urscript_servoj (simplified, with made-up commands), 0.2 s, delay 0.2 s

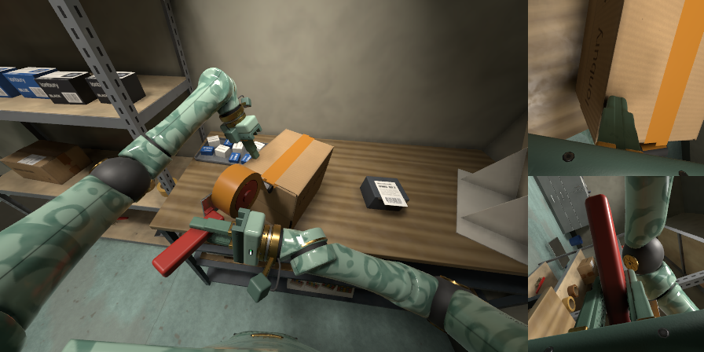R joints 35 23 -69 128 42 -22 -75, 286 136 270, 13 99 6, 9 -7 99, 22. L joints 74 13 -48 66 116 -122 54, 566 57 232, -4 -40 -92, -51 -78 36, 0. Torso joints 397. Base. Head 3 45. Camera 127 4 577, 71 4 -71, 5 -100 0
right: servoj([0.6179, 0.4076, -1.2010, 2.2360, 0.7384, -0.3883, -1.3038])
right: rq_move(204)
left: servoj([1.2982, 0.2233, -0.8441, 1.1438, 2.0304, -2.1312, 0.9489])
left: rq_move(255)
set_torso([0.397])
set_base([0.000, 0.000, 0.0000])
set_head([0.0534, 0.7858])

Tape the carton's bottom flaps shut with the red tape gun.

right: servoj([0.6394, 0.4190, -1.2053, 2.2316, 0.7487, -0.3770, -1.3081])
right: rq_move(255)
left: servoj([1.2887, 0.2198, -0.8448, 1.1384, 2.0154, -2.1242, 0.9387])
